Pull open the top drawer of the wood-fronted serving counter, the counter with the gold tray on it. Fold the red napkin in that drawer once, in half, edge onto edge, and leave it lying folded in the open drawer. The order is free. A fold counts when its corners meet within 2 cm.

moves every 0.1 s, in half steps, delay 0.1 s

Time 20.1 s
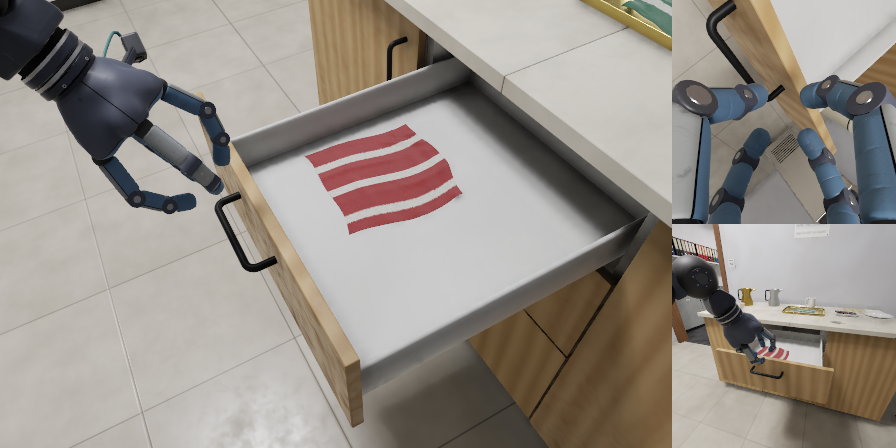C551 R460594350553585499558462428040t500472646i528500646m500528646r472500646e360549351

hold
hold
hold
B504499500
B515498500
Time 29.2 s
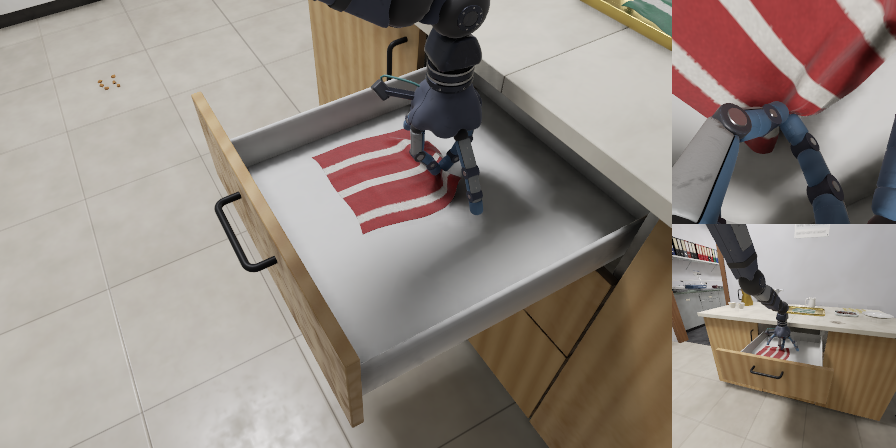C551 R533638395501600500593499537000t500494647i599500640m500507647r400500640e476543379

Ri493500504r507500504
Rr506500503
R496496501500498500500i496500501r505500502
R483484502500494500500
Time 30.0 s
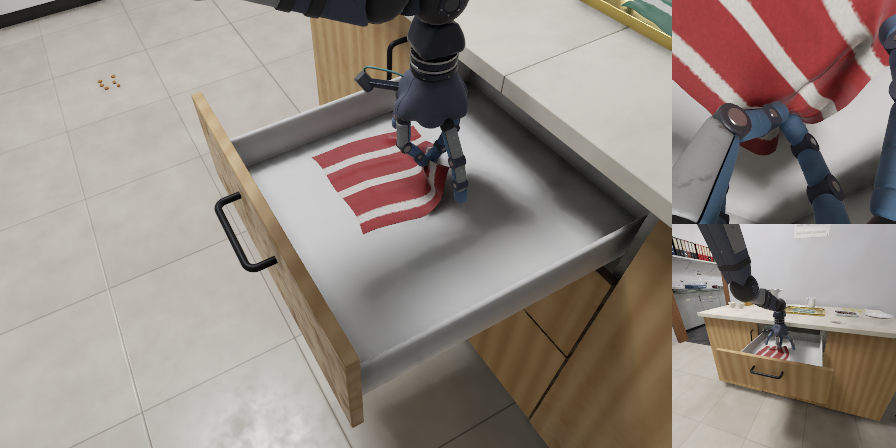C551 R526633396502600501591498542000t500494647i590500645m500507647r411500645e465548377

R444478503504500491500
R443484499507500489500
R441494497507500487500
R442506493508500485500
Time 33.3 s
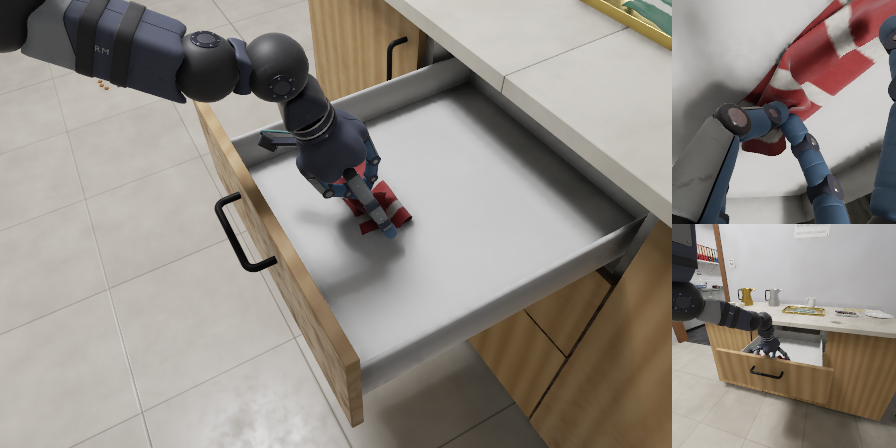C551 R503635384533593516585463539000t500494647i590500645m500507647r411500645e420552367

R521452540
R528456539
R535462537
R544474531500500498500
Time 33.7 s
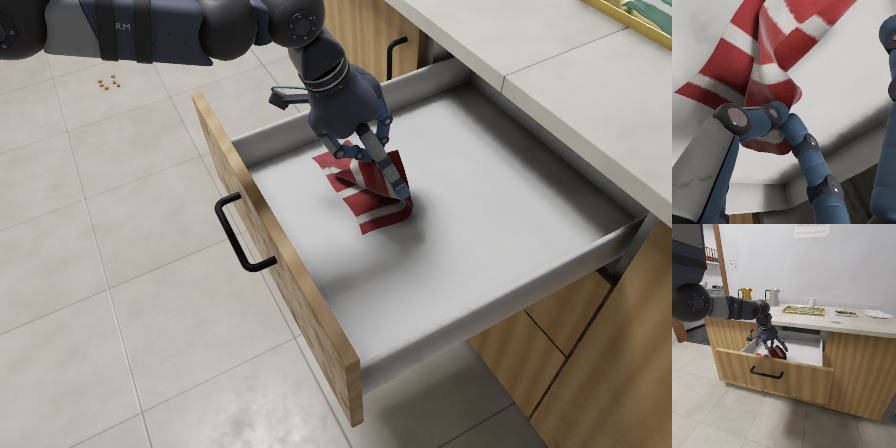C551 R508625393533593515585464539000t500494647i590500645m500507647r411500645e425553365

R554488525503500495500
R560506516504498493500
R560520506504500493500
R557530501504500493500
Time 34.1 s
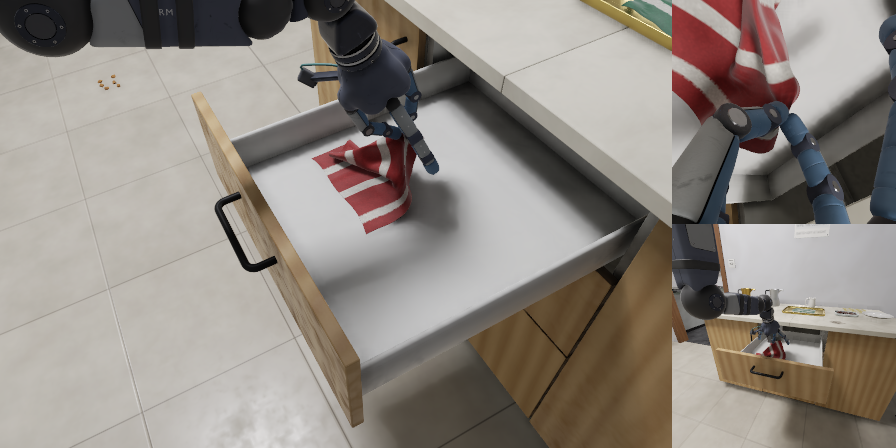C551 R519622399536592517584461538000t500494647i590500645m500507647r411500645e434554367

R555534501504500493500
R551538500503500495500
R552540498501500496500
R550540497501500496500
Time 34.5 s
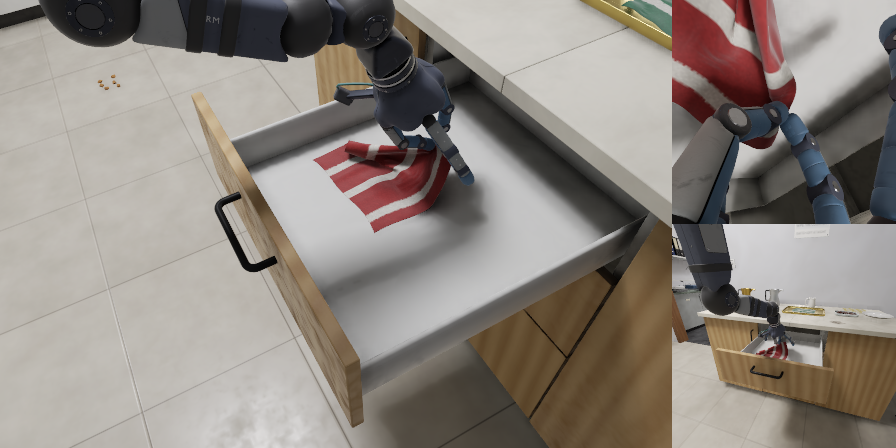C551 R532631399540590519582456537000t500494647i590500645m500507647r411500645e448553370

R548538499501500496500
R538532497501500496500
R527524498
R513512499
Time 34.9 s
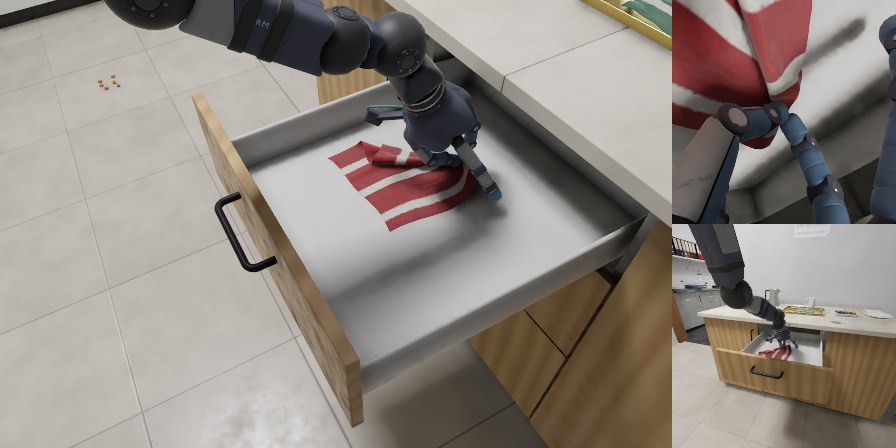C551 R542638398542588520580453537000t500494647i590500645m500507647r411500645e460550372

hold
hold
hold
hold
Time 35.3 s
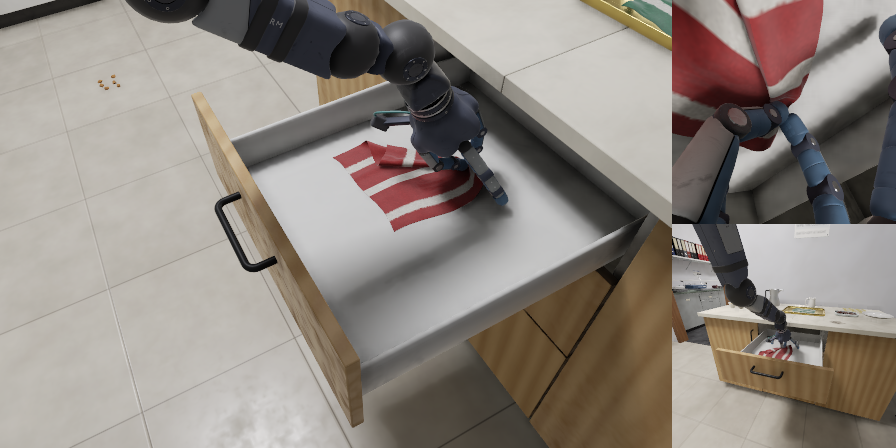C551 R543639398542588520580453537000t500494647i590500645m500507647r411500645e460550372

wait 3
R500502500502496500500
R500502498504492501500
R503500497505484503500
R502500499507476504500
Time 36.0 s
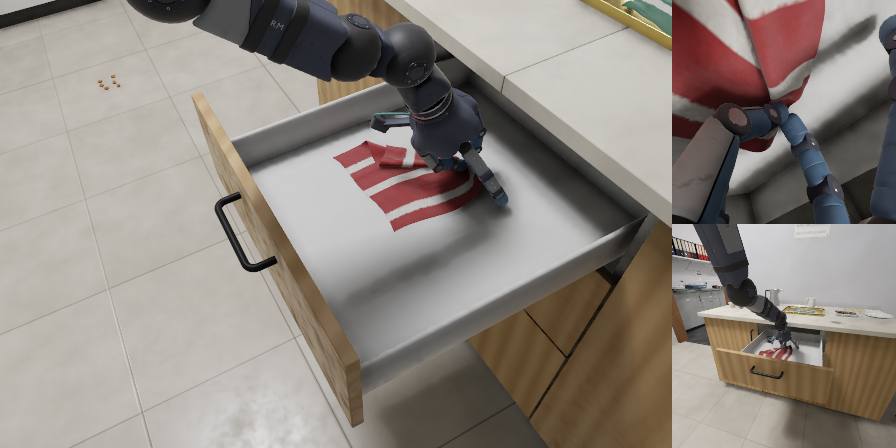C551 R543639398542588522579453539000t500494647i590500645m500507647r411500645e461550372

R503498497505470503500
R501500496503468503500
R502500499502466500500
R502498499500466500500
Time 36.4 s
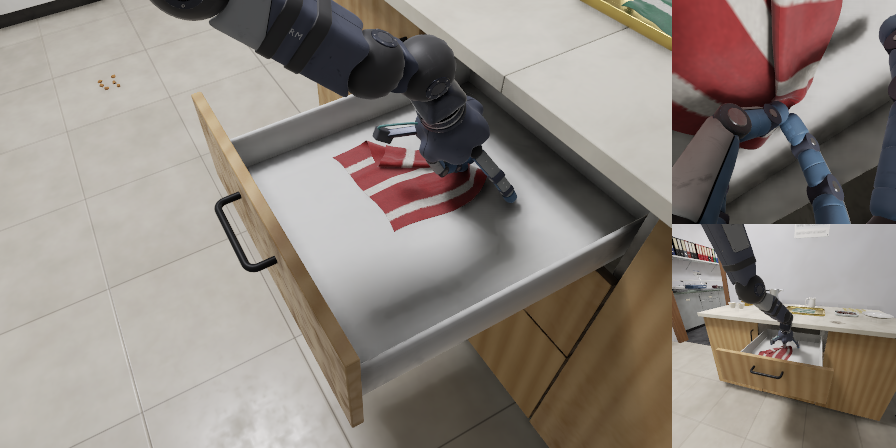C551 R543639398532588535569453555000t500494647i590500645m500507647r411500645e471546368

R500498500497468497500
R500500500495470495500
R500502500495478495500
R502500499495486495500
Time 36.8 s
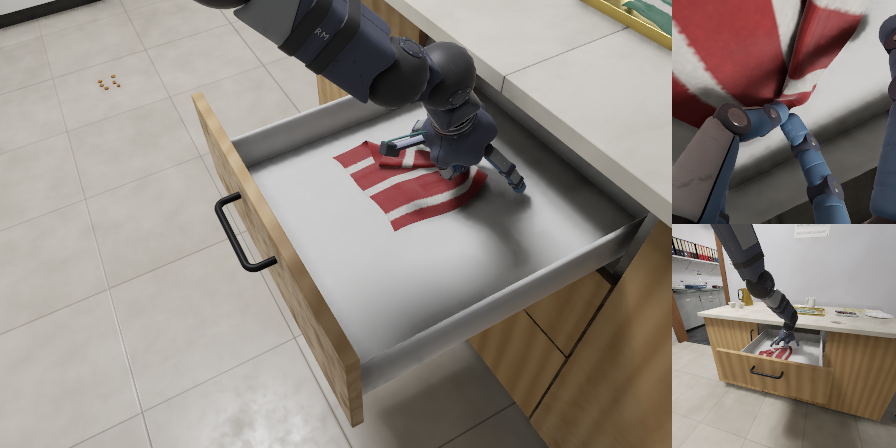C551 R543639398527588539555453569000t500494647i590500645m500507647r411500645e476544366

R500500500497490497500
R498500501499494498500
hold
hold
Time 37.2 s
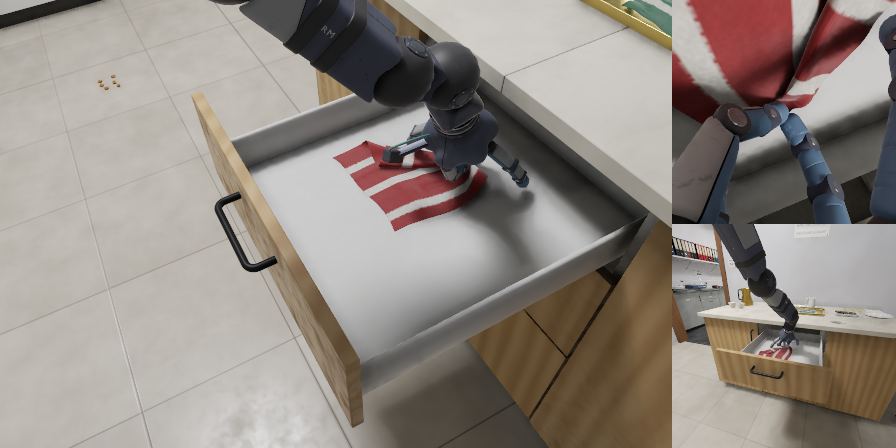C551 R543639398526588539548453574000t500494647i590500645m500507647r411500645e476544366

hold
hold
R500500500497496497500
R500500500494494492500
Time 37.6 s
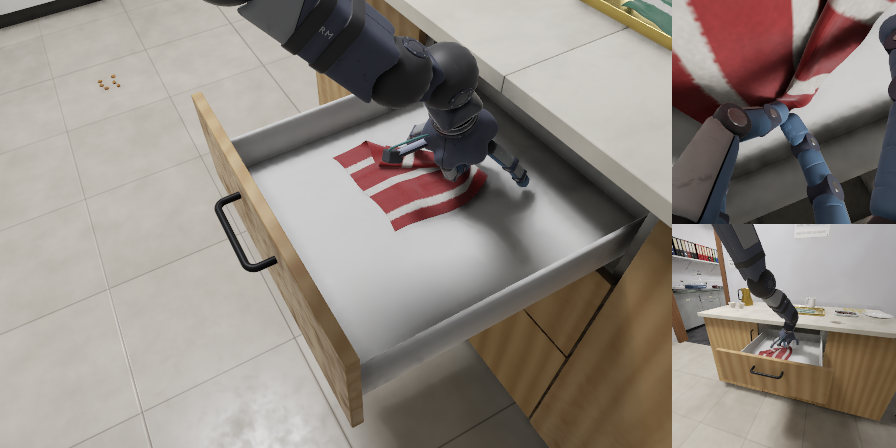C551 R543639398526588539547453575000t500494647i590500645m500507647r411500645e476544366

R498502501493496488500
R498502501493498486500
R498500500493498488500
R500498500494500490500
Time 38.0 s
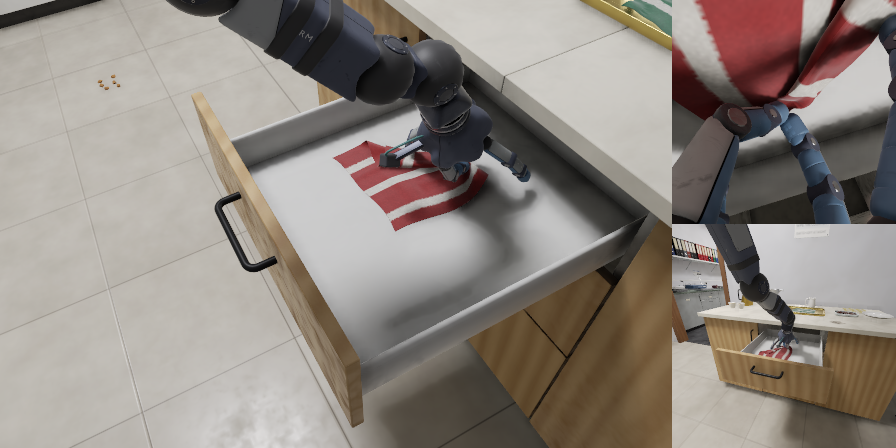C551 R543639398533588535541453579000t500494647i590500645m500507647r411500645e470546368

R500500502497502495500
R498502500500506498500
R500502500500514498500
R500500502500520498500
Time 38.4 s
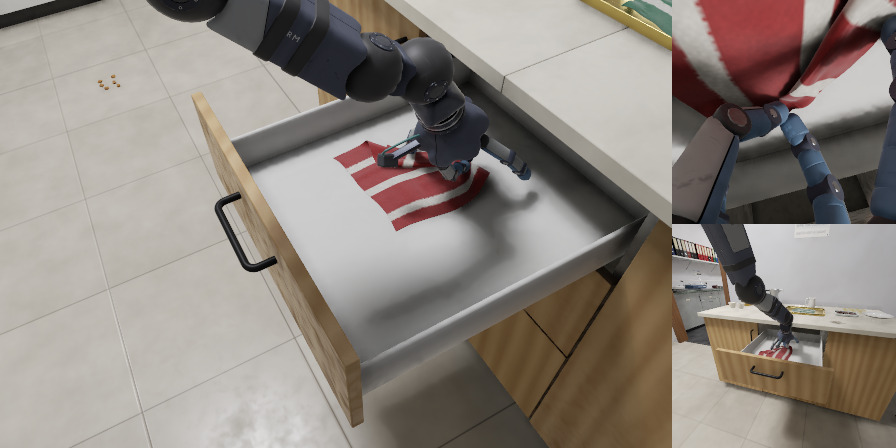C551 R543639398536587533542453578000t500494647i591501644m500507647r411500645e466548368

R497500503500524500500
R500502502498528500500
R500502502498528500500t500531476m500459462
R500500502500526498500t500528479i498499501m500462467
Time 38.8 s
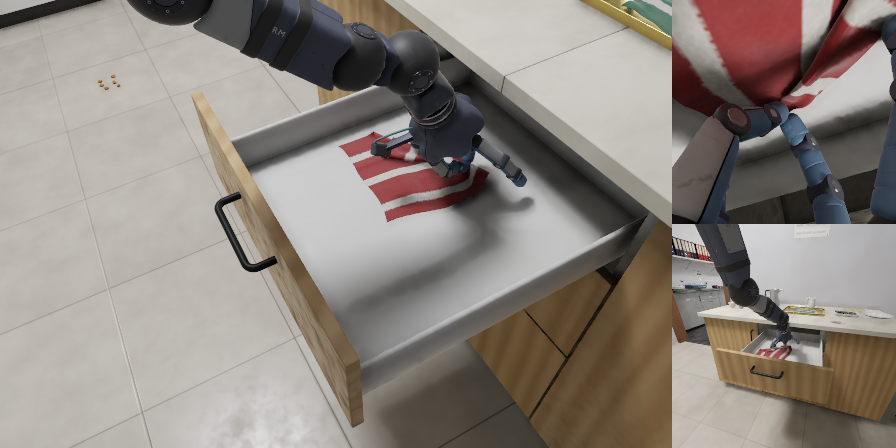C551 R543639398541587525556454569000t500494647i591501644m500507647r411500645e462550371

R500500500500516498500t500531476m500459462
Rt500534472m500457457
hold
Rt500532475m500458461
Rt500527481i495500502m500464470r504500502
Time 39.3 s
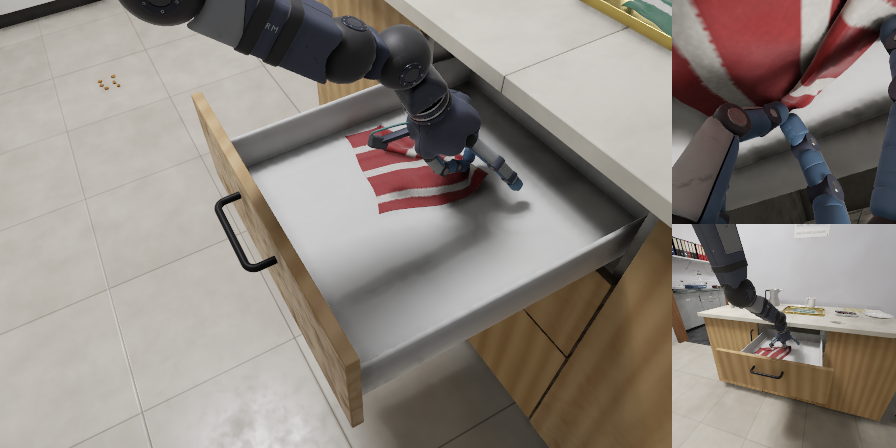C551 R543639398544587522562453563000t500494647i590500645m500507647r411500645e459550372

R500500500504496507500t500521486m500471479
R500498498509492512500t500524484i497500501m500468475r502500501
R505496497513488515500t500527480i501500500m500464470r499500499
R500496498513488515500t500528479m499464468r497500499
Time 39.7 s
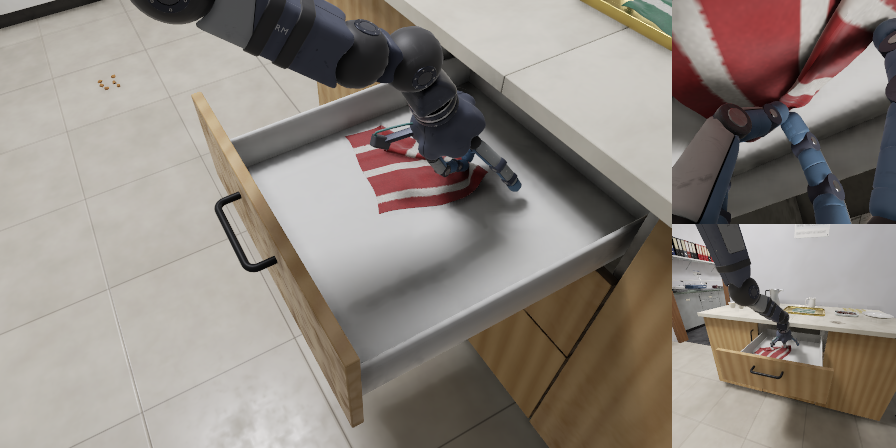C551 R543639398538588527562454564000t500495646i586500646m502505646r414500647e462549371

R500496498508494510500t500517487i508500496m497475480r491500496
Rt500499496i514500493m497496494r486500493
R498500501t500487501i523500486m497513501r481500489
Rt500487501i517500489m497515502r483500489
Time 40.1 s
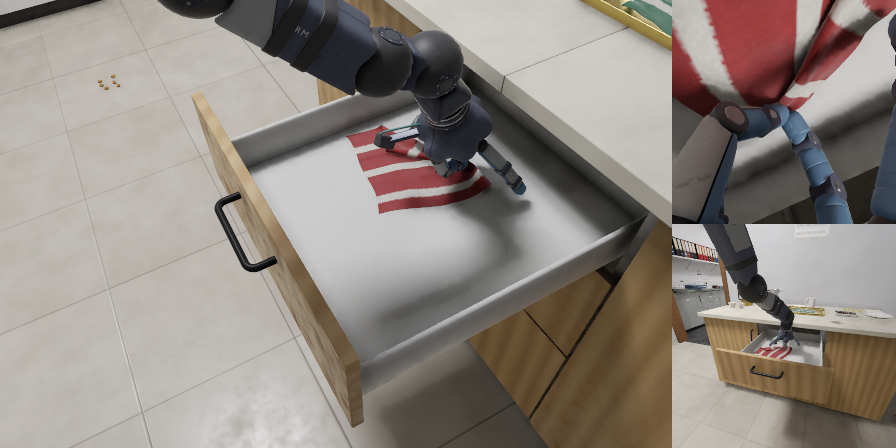C551 R543638398531589533562454564000t500493645i598500641m503505644r403500641e469547368

Ri512500491r487500491
Ri506500495r492500493
hold
R498498500r497500497
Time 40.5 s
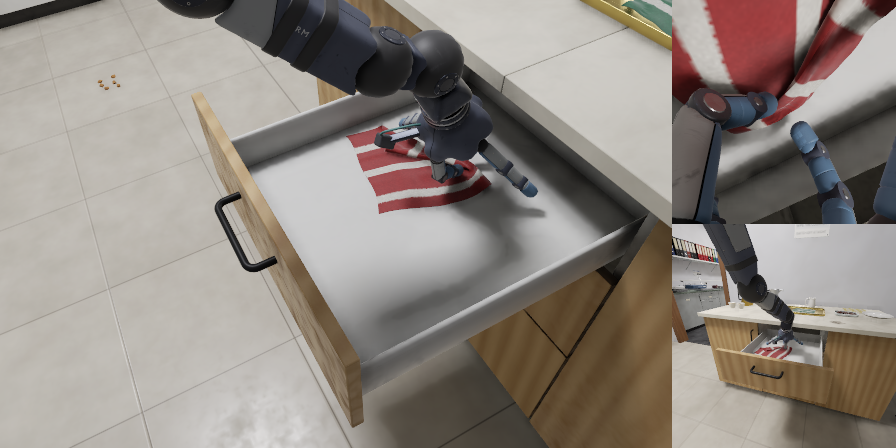C551 R543638398531589533562454564021t500482646i613500630m500519646r388500631e469547368

R492490498
R487480495500498500500r496500496
R479472491498496500500r496500496
R472466489494496501500
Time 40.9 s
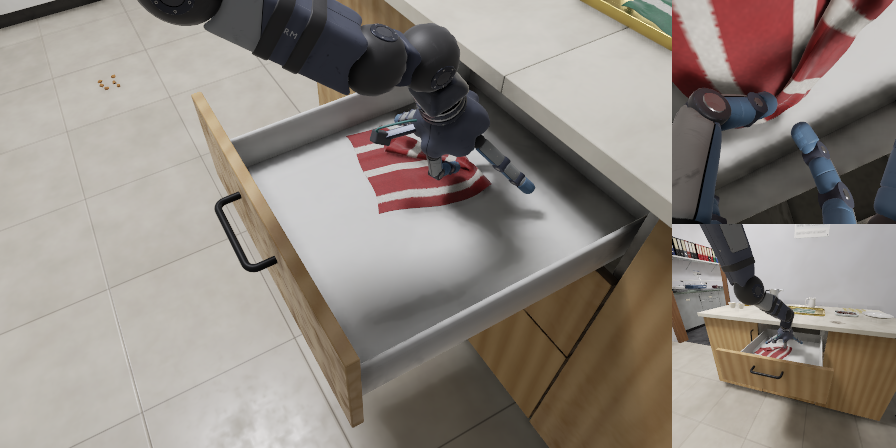C551 R541635398531589533561455564022t500481646i614500630m500519647r388500632e465548368

R456464486487492503500
R442464482479486503500
R437464479473484502500
R435464479471484501500
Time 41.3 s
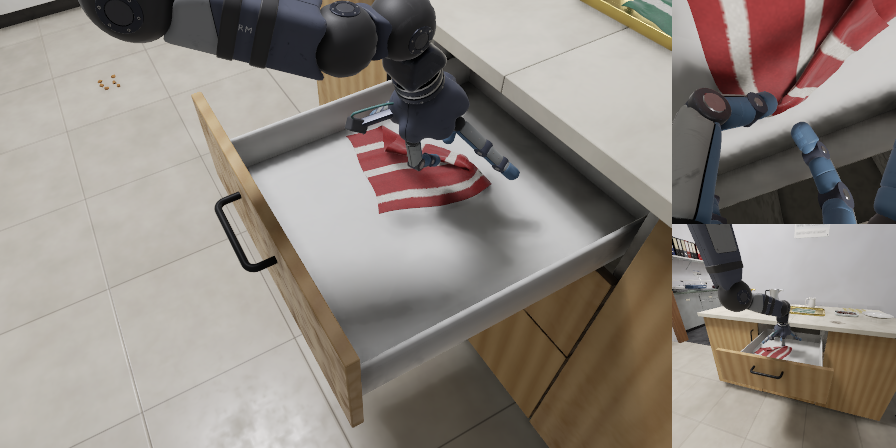C551 R530627394528593524557464574022t500481646i614500630m500519647r388500632e453552368

R439466480473486502500
R445470481475486502500
R460478487481490504500
R473486492489494504500
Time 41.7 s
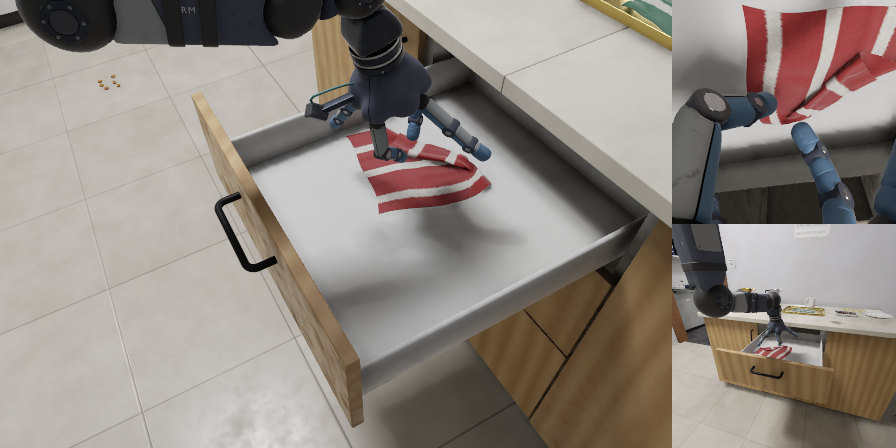C551 R518620389525596509549480585022t500481646i614500630m500519647r388500632e439554368

R489494495
hold
hold
hold
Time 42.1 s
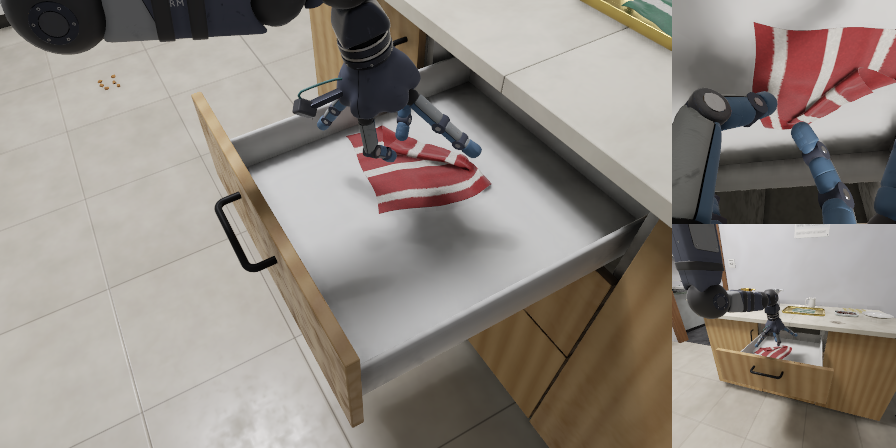C551 R515619388524597506547483586022t500481646i614500630m500519647r388500632e436554368

hold
R498500501
R496500501 B501499500
R493500503 B502498500
R493500503 B504497500
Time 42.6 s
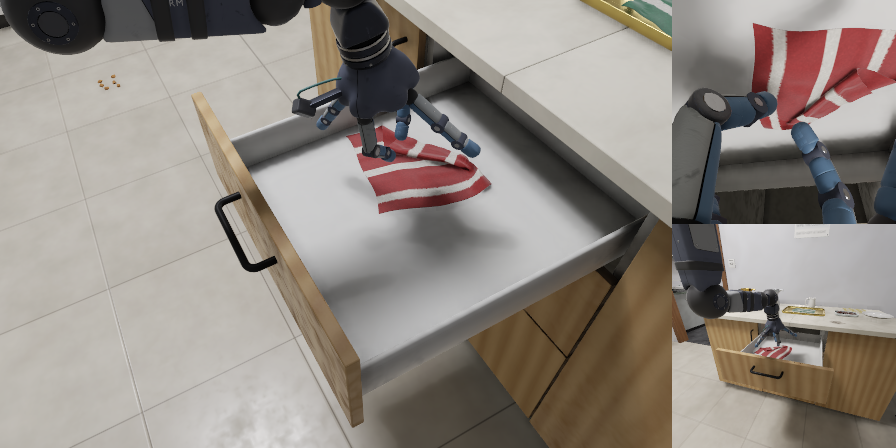C551 R515619388524597506547483586022t500481646i614500630m500519647r388500632e436554367

R489500504 B505496500
R485500503 B506495500
R481500502 B507494500
R480500506 B508493500
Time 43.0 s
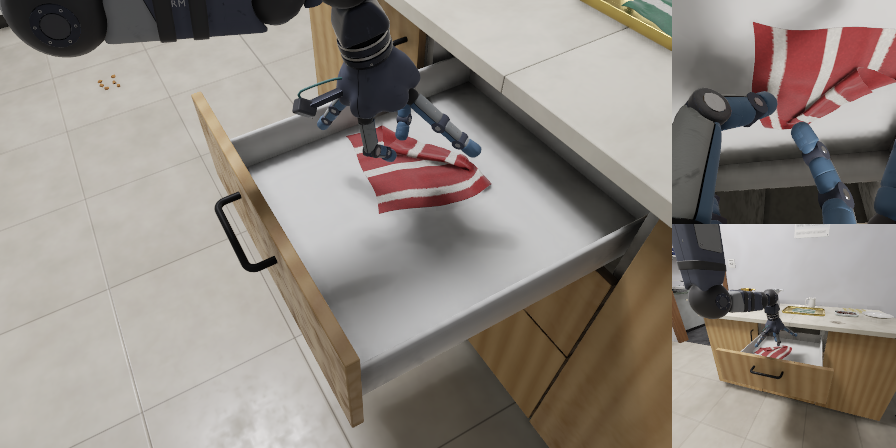C551 R515619388524597506548483586022t500481646i614500630m500519647r388500632e436554366

R480500506 B508492500
R478500505 B509492500
R474500506 B510492500
R473500508 B511491500
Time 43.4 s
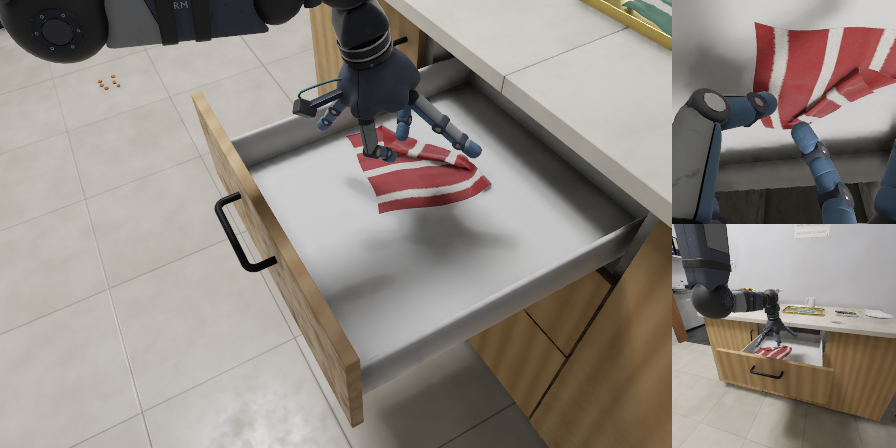C551 R515619388524597506547483586022t500481646i614500630m500519647r388500632e437553363

R472500506 B511490500
R472500506 B512490500
R469500509 B512490500
R469500509 B512490500
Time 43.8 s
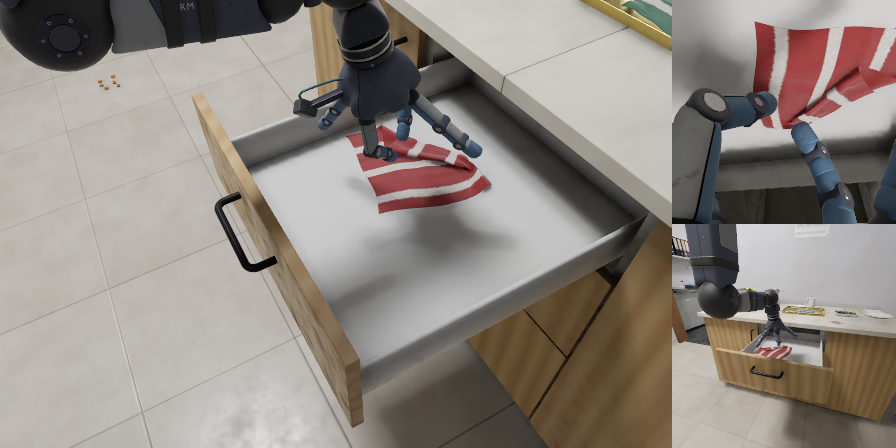C551 R515619388524597506547483586022t500481646i614500630m500519647r388500632e439553359

R468500507 B513489501
R468500507 B513489501
R470500507 B513489500
R467500509 B513489500
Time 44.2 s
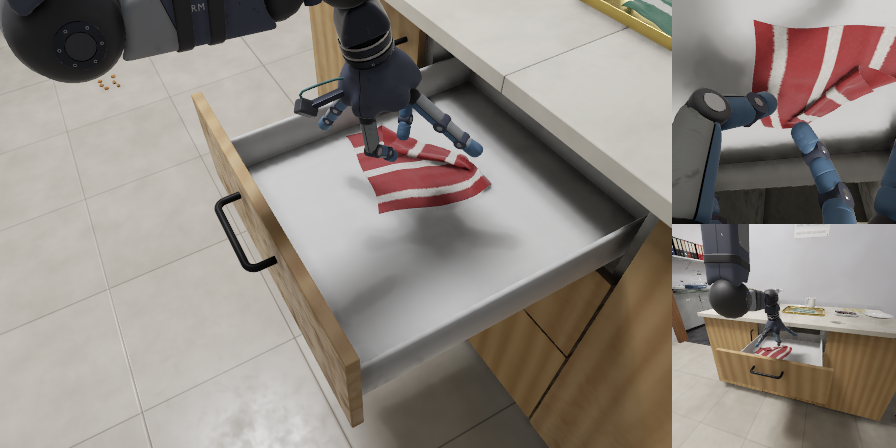C551 R516619388524597506547483586022t500481646i614500630m500519647r388500632e443552353

R469500509 B512490500
R471500508 B512490500
R468500507 B512490500
R471498508 B512490500
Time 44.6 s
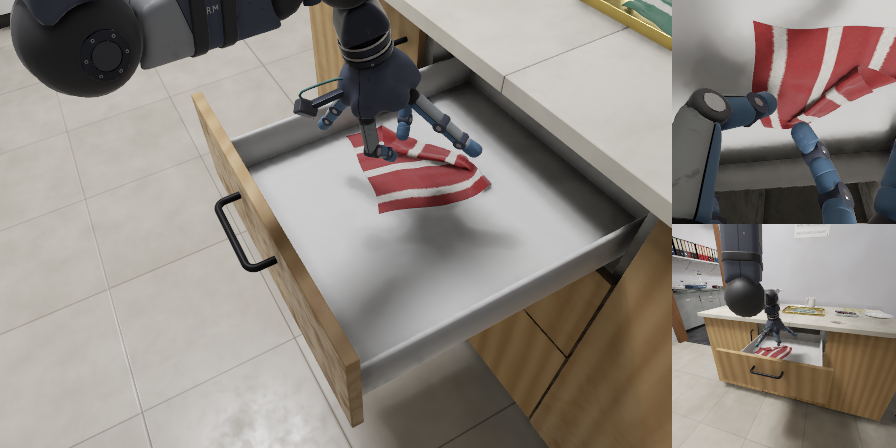C551 R515619388524597506547483586022t500481646i614500630m500519647r388500632e449551346

R473498508 B511490500
R474500506 B510491500
R476502505 B510492500
R478500507 B509493500
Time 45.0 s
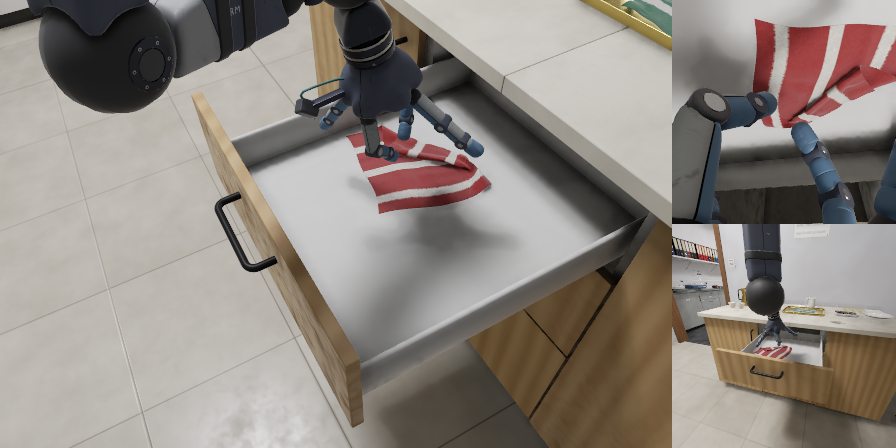C551 R516619388524597506547483586022t500481646i614500630m500519647r388500632e457550339

R480500506 B508493500
R481500504 B507494500
R485500503 B506495500
R486500505 B505495500
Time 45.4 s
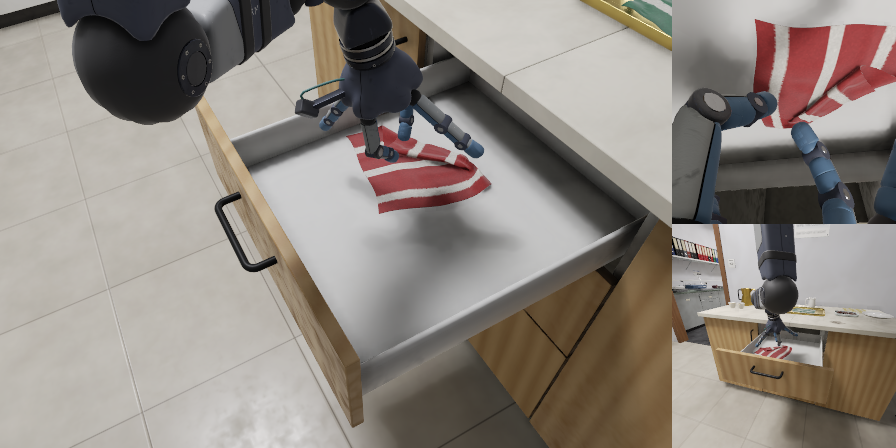C551 R516619388524597506547483586022t500481646i614500630m500519647r388500632e465550335

R487500503 B505496500
B504497500
R497500503
R496500499
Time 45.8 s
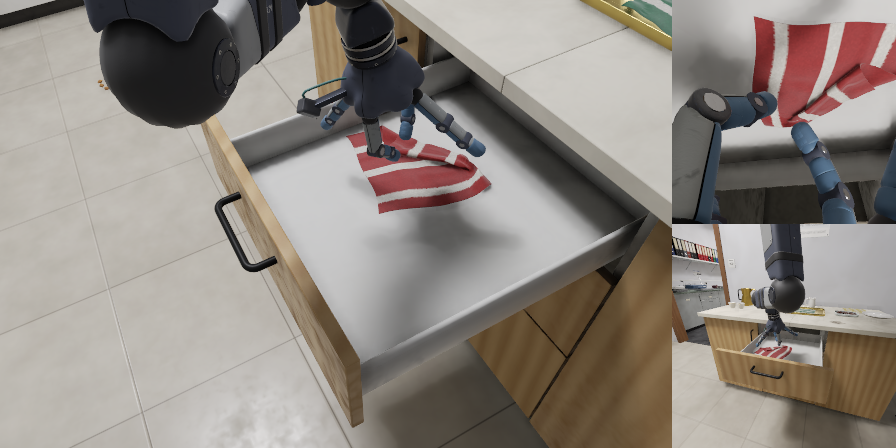C551 R517619388524597506547483586022t500481646i614500630m500519647r388500632e470550333

R496500499
hold
hold
hold
R500502500500506502500
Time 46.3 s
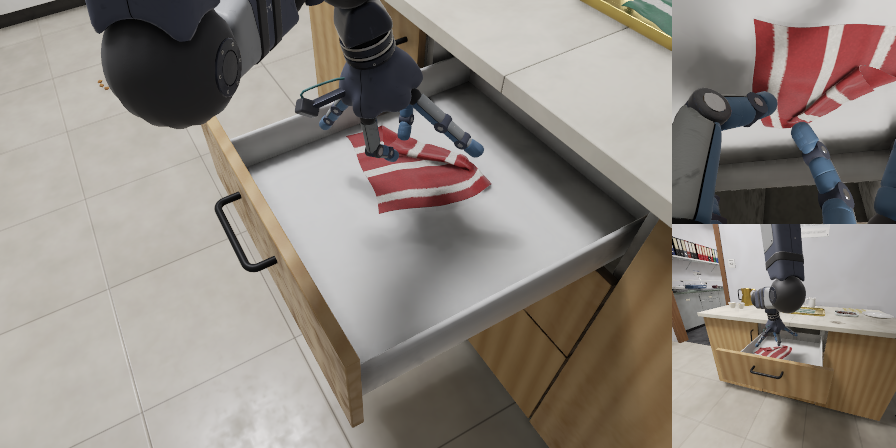C551 R516619388524597506547483586022t500481646i614500630m500519647r388500632e470550333

R498506500501512504500
R498512501501522506500
R495518497500530508500
R498518501502532509500
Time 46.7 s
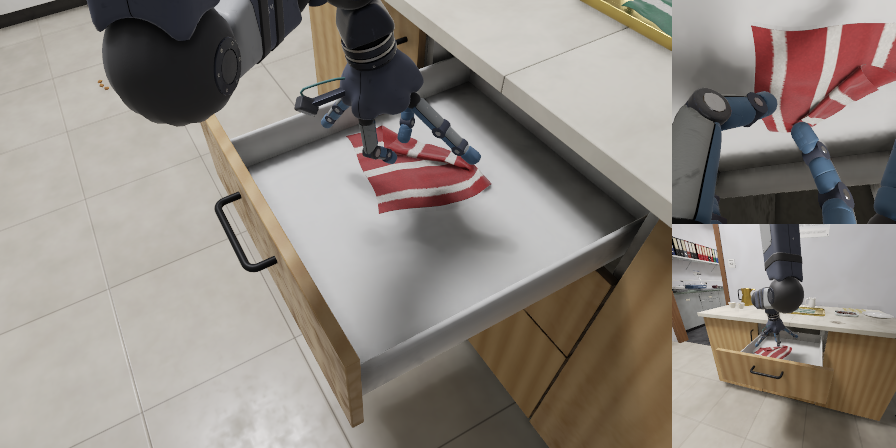C551 R515621387521598504556484582022t500481646i614500630m500519647r388500632e470550335

R495520497502534511500
R494520499504536511500
R496520499504536511500
R495518497502534511500
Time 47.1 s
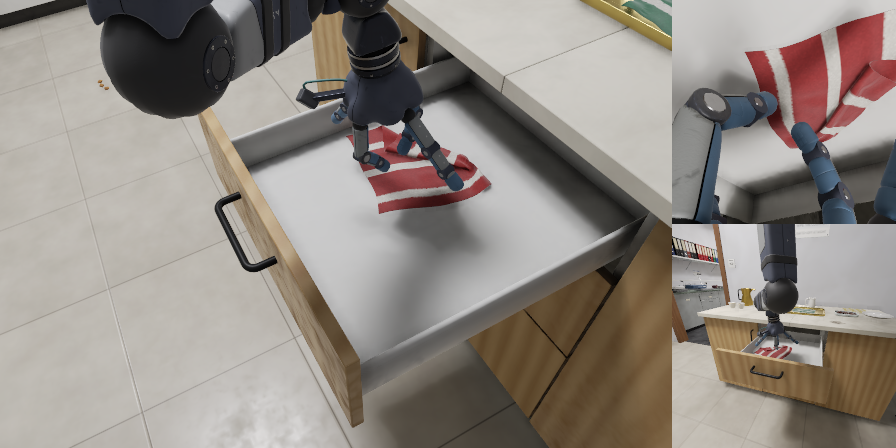C551 R514625388515599501576488564022t500481646i614500630m500519647r388500632e468551338

R496518499502534511500
R498518501504534511500
R496518499504536511500
R496516499502532509500
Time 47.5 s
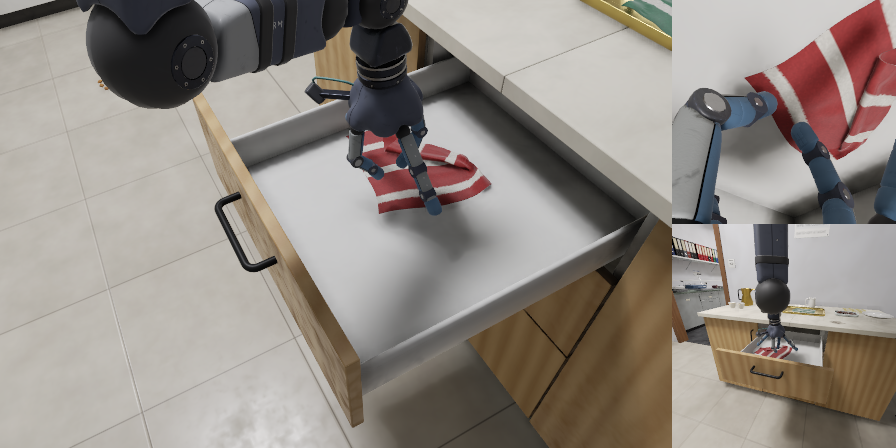C551 R513629387507600499590494542022t500481646i614500630m500519647r388500632e464551342

R496514499503526507500
R498510500501518504500
R498506500501510504500
R500502500501504502500
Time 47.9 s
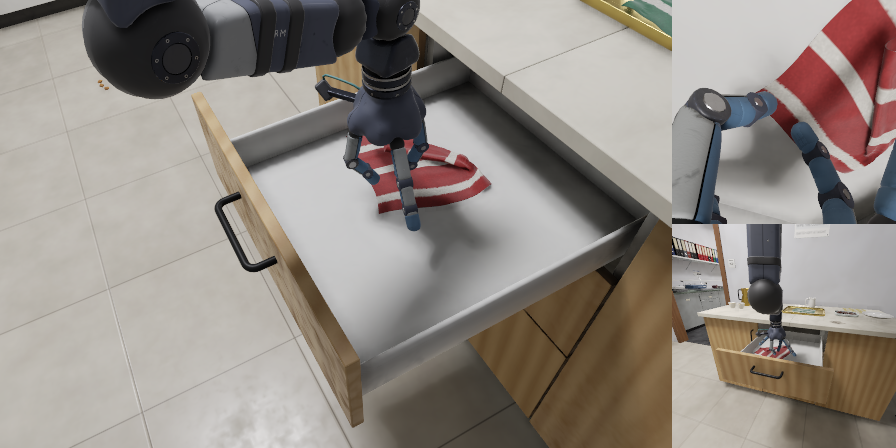C551 R512632387501600500597499523022t500481646i614500630m500519647r388500632e463551345

hold
hold
R501518502
R501534504
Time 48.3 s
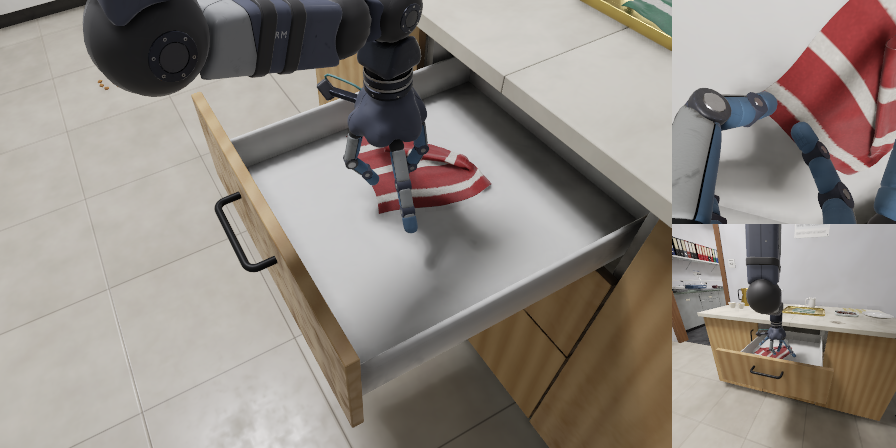C551 R512633387500600500598500522022t500481646i614500630m500519647r388500632e462551346

R501536504
R500530500
R500522500
R500516500
